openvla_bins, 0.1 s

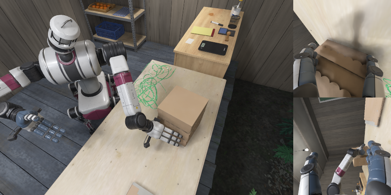R -379 118 589, 92 25 -30, 9 60 80, 126, tips 0 -76 145, 23 74 147, 0 74 147, -23 75 146. L 109 197 808, 67 41 62, -61 -18 77, 126, tips 0 75 145, 23 -74 147, 0 -74 146, -23 -74 146. Camera 806, -5 -64 -76

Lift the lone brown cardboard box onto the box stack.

128 128 128 128 128 128 255 128 128 128 128 128 128 128 128 128 128 128 128 140 119 135 128 126 126 255 128 128 128 128 128 128 128 128 128 128 128 128
